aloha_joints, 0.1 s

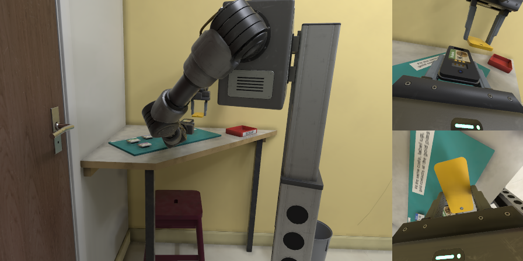R joints 112 67 -129 121 -70 -2 42, 394 -442 983, 0 1 -100, -99 -16 0, 57. L joints 48 -15 -108 56 23 9 -121, 427 -348 935, 16 -99 0, -99 -16 0, 58. Torso joints 816. Base. Camera -55 878 1214, 32 -92 -23, -94 -34 4
[0.834, -0.262, -1.884, 0.985, 0.404, 0.154, -2.109, 0.52, 1.961, 1.162, -2.246, 2.118, -1.217, -0.026, 0.733, 0.52, 0.816, 0.000, 0.000, 0.000]

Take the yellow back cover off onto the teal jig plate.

[0.830, -0.264, -1.884, 0.974, 0.406, 0.164, -2.108, 0.43, 1.883, 1.256, -2.220, 2.046, -1.213, -0.072, 0.582, 0.43, 0.818, 0.000, 0.000, 0.000]
